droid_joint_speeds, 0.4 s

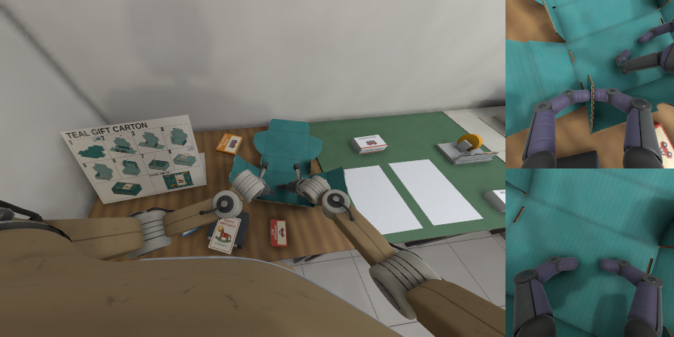R joints 25 2 -43 66 -12 -48 121, 487 -49 1, 50 26 -82, 44 -90 -2, 31, tips 0 -25 127, 0 22 127. L joints 18 6 -57 95 24 -78 112, 410 63 61, 50 -9 -86, -21 -98 -2, 0, tips 0 9 130, 0 -6 128. Torso joints 579. Base. Head 14 55. Camera 83 18 658, 56 14 -82, 24 -97 0

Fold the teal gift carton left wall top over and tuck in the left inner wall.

[0.00, 0.00, 0.00, 0.01, 0.00, 0.00, 0.00, 0.69, 0.000, 0.000, 0.000, 0.000, 0.000, 0.000, 0.00, -0.18, 0.29, -0.34, -0.25, 0.16, -0.16, 1.00, 0.000, 0.000, 0.000, 0.000, -0.001, 0.004, 0.000, 0.000, 0.000, 0.000, 0.00, 0.00]
